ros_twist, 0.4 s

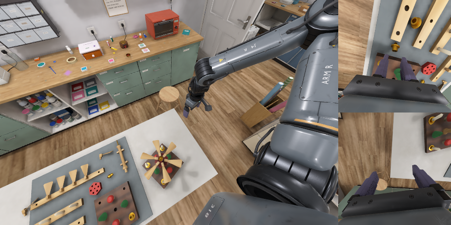R 371 -384 297, 0 0 -100, 0 100 0, 94. L 299 411 107, 11 0 -99, 99 -11 11, 34. Base. Camera 209 -46 862, 37 -35 -86, -69 -72 0

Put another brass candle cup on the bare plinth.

right_twist: {linear: {x: 0.000, y: 0.000, z: 0.000}, angular: {x: 0.00, y: 0.00, z: 0.00}}
right_gripper: {position: 0.094}
left_twist: {linear: {x: 0.012, y: 0.002, z: -0.107}, angular: {x: -0.01, y: 0.02, z: 0.00}}
left_gripper: {position: 0.034}
cmd_vel: {linear: {x: 0.000, y: 0.000}, angular: {z: 0.000}}
